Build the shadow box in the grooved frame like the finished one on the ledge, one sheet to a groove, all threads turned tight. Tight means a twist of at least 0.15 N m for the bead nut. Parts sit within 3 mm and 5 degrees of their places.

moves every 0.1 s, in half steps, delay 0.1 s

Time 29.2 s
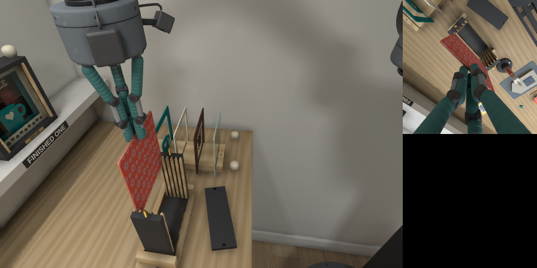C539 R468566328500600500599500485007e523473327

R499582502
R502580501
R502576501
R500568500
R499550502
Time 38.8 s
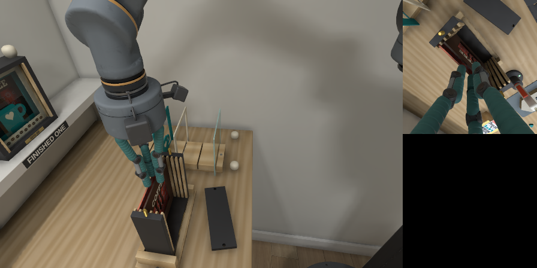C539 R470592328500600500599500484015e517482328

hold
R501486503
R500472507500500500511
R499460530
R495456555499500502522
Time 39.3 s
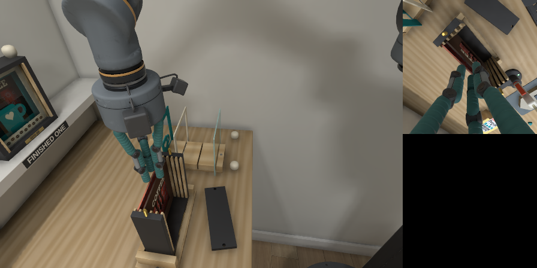C539 R470586331500600500599500484022e519479330

R491472581499500502500
R489490596501500503520
R489500601
R488500598501500503518
R489502601502500504500
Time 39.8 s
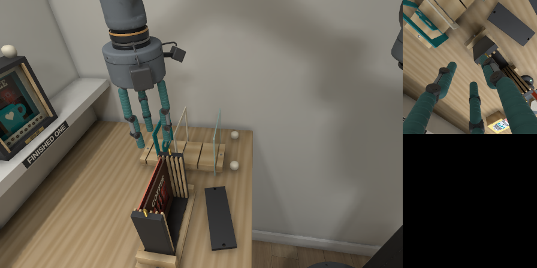C539 R467582356498600500599502484054e520482344

R490502599502498504518
R489504596
R490504592501500503510
R491506578
R493508563502500504500
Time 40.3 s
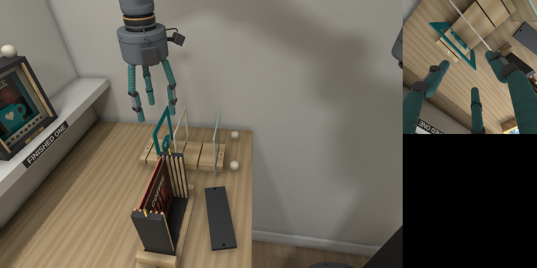C539 R465583382496600500599504485076e519493358

R493514543
R495516527
hold
R498502503
hold
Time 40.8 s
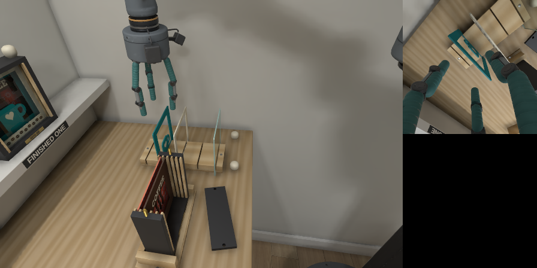C539 R464586388495600501599505485076e519498361

hold
R500508500500500500492
R500516500500500500481
R500520500
R502522501500502500475
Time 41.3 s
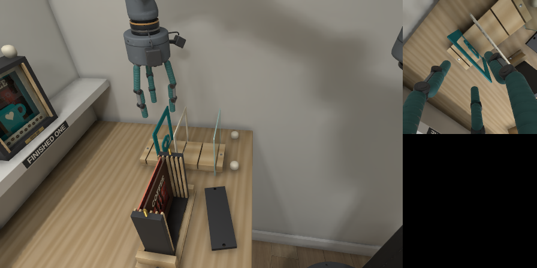C539 R464589388495600501599505485064e518499362

R502522501
R503522499500500500480
R501522498
R500522500500500500486
R497520501
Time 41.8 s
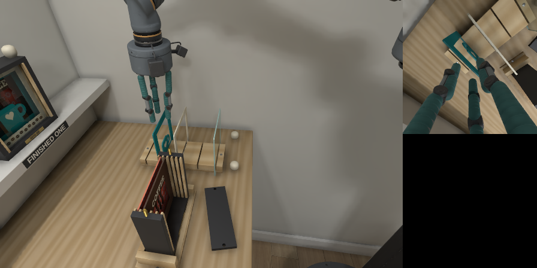C539 R464595388495600501599505485032e518502362

R497518501500500500468
R500512500
R500506500
R500502500
hold
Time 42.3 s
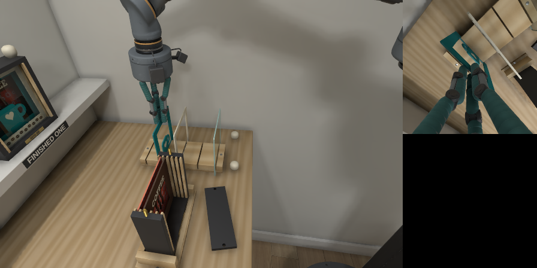C539 R464598388495600501599505485008e517504362

hold
hold
hold
R500486500
R500468500
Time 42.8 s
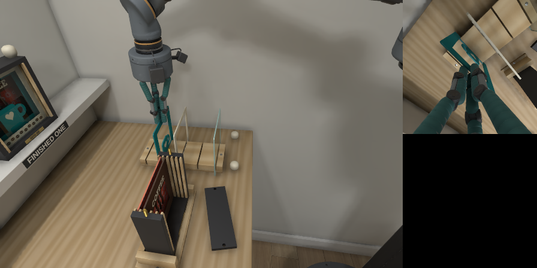C539 R464597388496600501599504484007e517504362

R500440500
R503418499
R505404499
R508400495
R507400488
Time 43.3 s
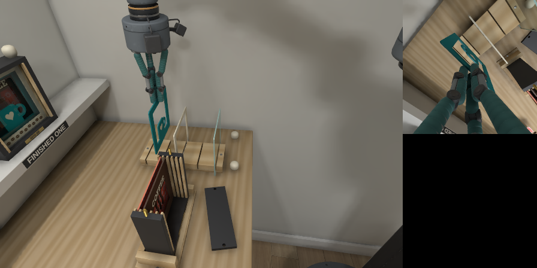C539 R465575388494600501599506485007e521491360

R509402477
R510408460
R511416443
R512434426
R510450413499500497500
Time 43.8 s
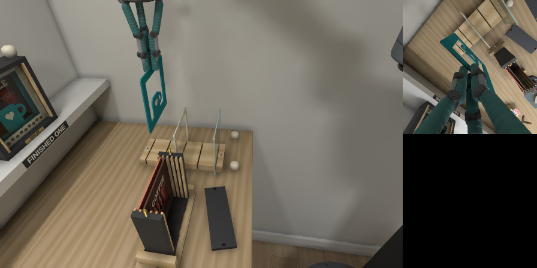C539 R468551376494600501599506484007e526476351

R511470404499500495500e515464451
R511484399
R511494399499500495500
R512500398
R509504398499500495500
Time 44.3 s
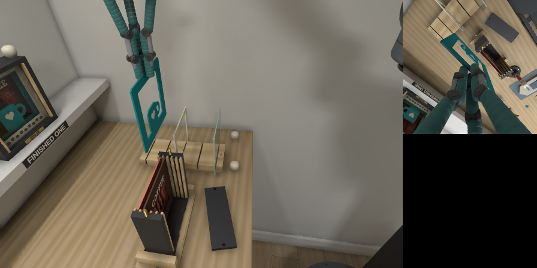C539 R471547348498600501599502484007e530467337

R509506407
R507510422498500496500
R507514441
R505518461
R503518476
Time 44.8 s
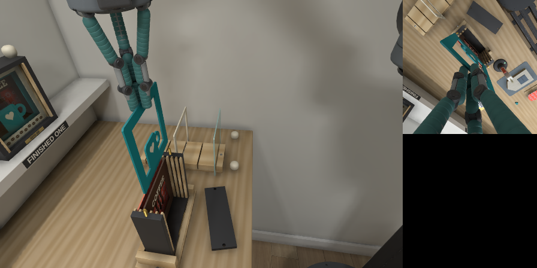C539 R473550329500600500599500484007e531464327

R502512489
hold
R500500500
hold
R500502500
R499510502
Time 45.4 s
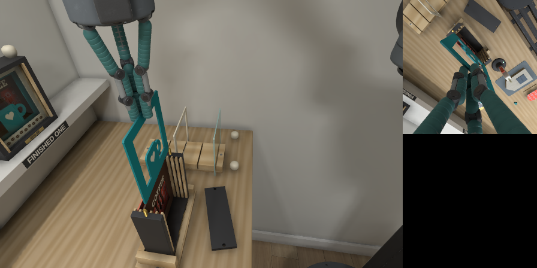C539 R473551328500600500599500484007e531465326

R499518502
R501524503
R501524503
R502520501
R501520498
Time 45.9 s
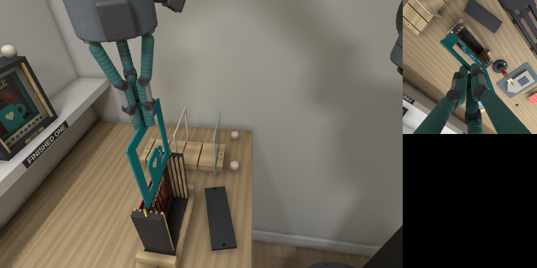C539 R473557328500600500599500484007e529466327

R500530500
R500544500
R500560500
R499572502
R499578502
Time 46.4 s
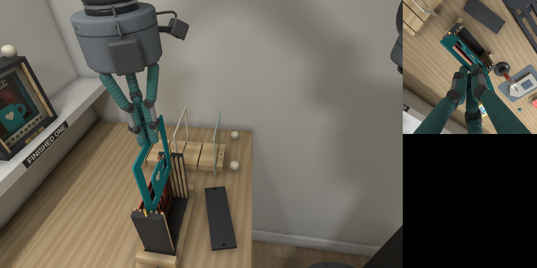C539 R473569328500600500599500484007e525470328

R500580500
R500574500
R499564502
R501546503
R501530503502500501510
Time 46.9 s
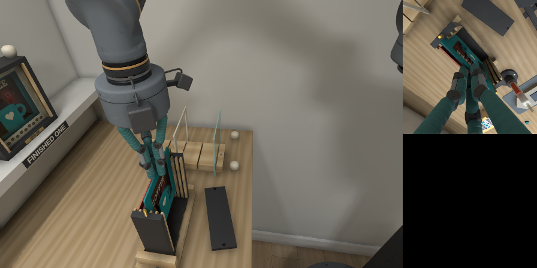C539 R473589328500600500599499484007e519479328

R501514503500500500508
hold
hold
hold
hold
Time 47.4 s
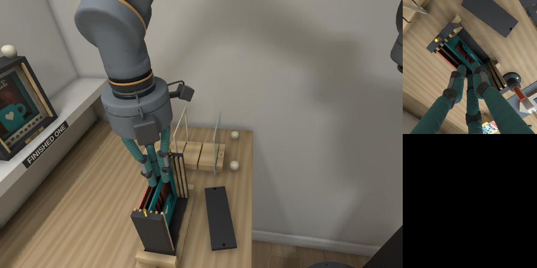C539 R473592328500600500599500484015e518480328

hold
R500486500
R500472504500500500511
R502460527
R504456551500500500522
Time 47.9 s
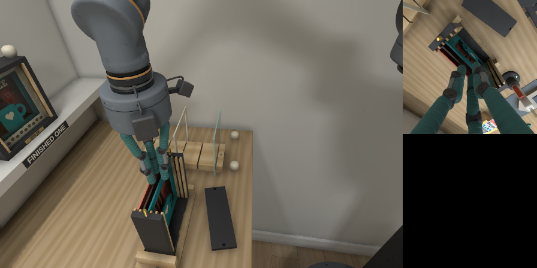C539 R473588329500600500599500484018e520477329

R508470577
R507490593500500500520
R507500597
R507502597500500500518
R510502597
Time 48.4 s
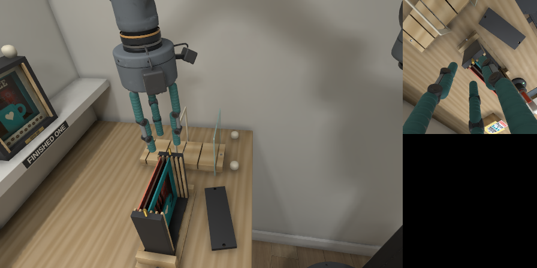C539 R475582352500600500599500484051e524477344

R510502597500498500519
R508502596
R505504589502500501509
R506508576
R504510560
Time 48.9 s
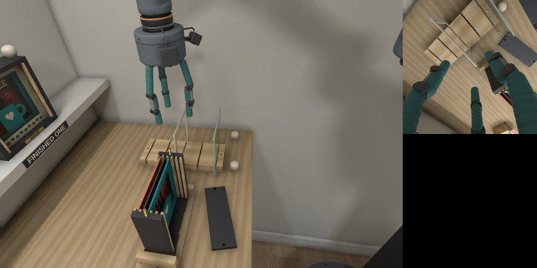C539 R477583378500600499599500485075e525483358

R503512541
R502514524
R500510512
hold
hold
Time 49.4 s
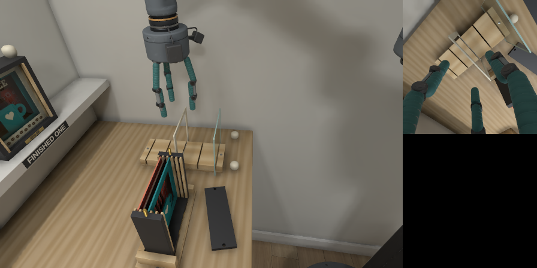C539 R478586386500600500599500485075e525487362

hold
R500506500500500500492
R501514498500500500481
R503520499
R503522499500500500474
R503522499
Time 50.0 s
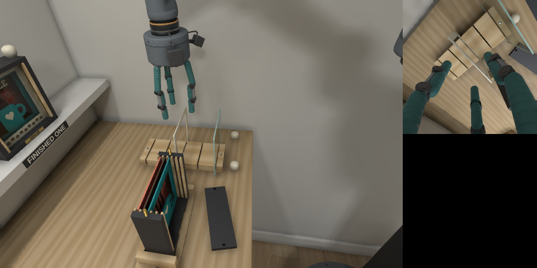C539 R478589386500600500599500485061e524488362

R503522499500502500479
R503522499
R501520498500500500488
R500520500
R500518500500500500468
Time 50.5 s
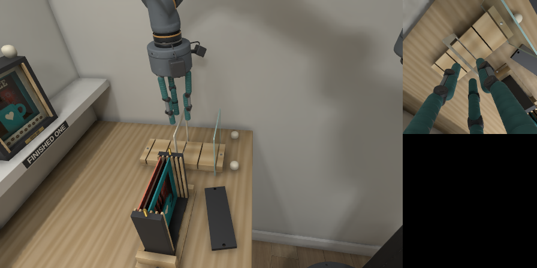C539 R478595386500600500599500484029e523491363

R500512500
hold
R499502502
hold
hold
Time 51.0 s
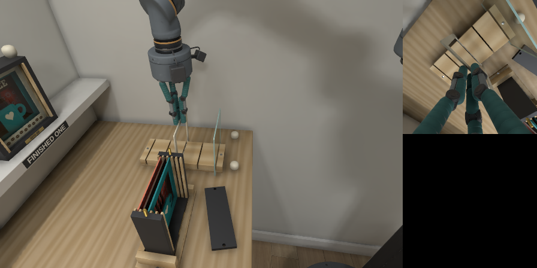C539 R478598386500600500599500484008e523493363

R500486500
R502468501e512486500
R503442499
R501418498
R499404497
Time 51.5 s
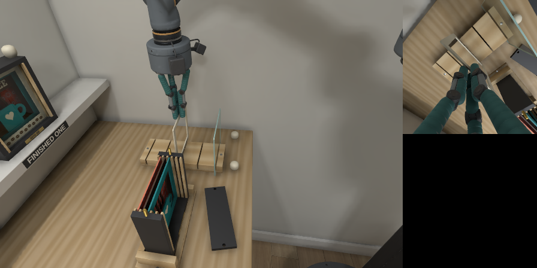C539 R479588386500600500599500484007e526486362

R499400497
R500400500
R499398497
R499402483
R497410463
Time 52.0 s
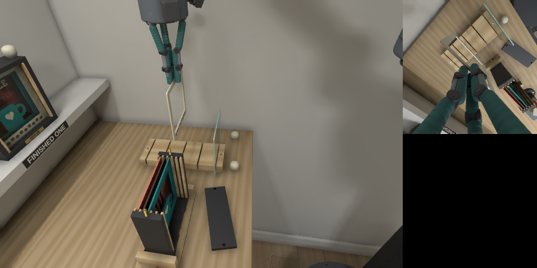C539 R478560386500600500599500484007e531476358

R495436434
R495462411
R495484399
R496496397
R494500396
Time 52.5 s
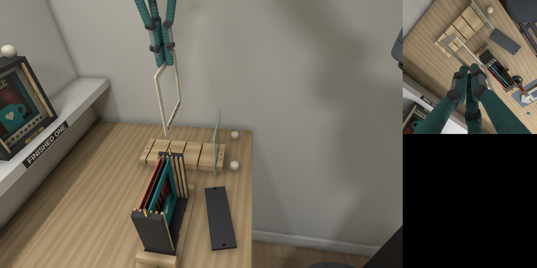C539 R477548364500600500599500484007e533467344

R493500398
R494502396
R495504399
R494508413
R496514428
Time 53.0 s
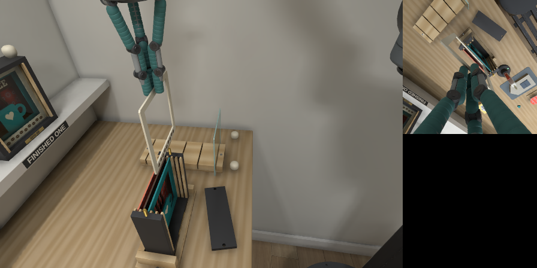C539 R476548336500600500599500484007e533463329

R497520454e493506484
R497522477
R500514496
R500506500
R501500498500500500500
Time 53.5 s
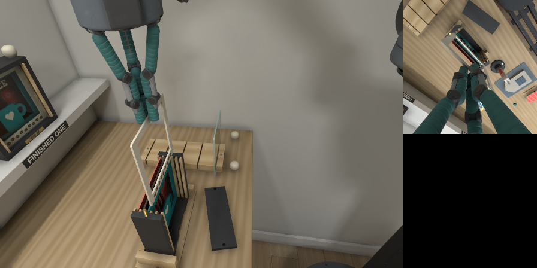C539 R475553328500600500599500484007e533464327

hold
R500502500
R499510502
R500516500
R500518500
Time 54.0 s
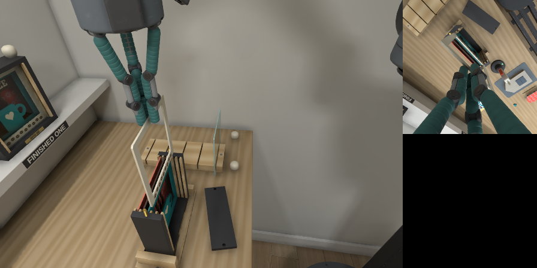C539 R476554327500600500599500484007e532464327

R500518500
R500518500
R500520500
R501540503
R500560504498500499500
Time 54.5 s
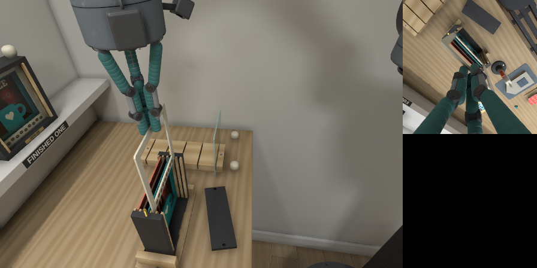C539 R476560327500600500599500484007e530466327

R499566502
R500572500
R501572498
R500572500
R499566502
